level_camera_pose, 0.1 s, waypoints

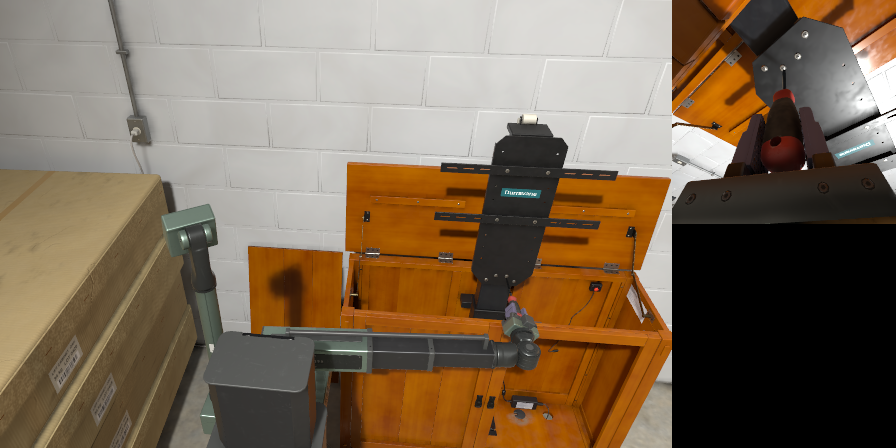R 582 1147 1215, 11 -2 99, -88 -46 9, 33. Base. Camera 2097, 0 55 83, 100 0 0
R646787554511498599412454509033 B500500500

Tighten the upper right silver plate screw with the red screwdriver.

R645787554511499599409539511023 B500500501
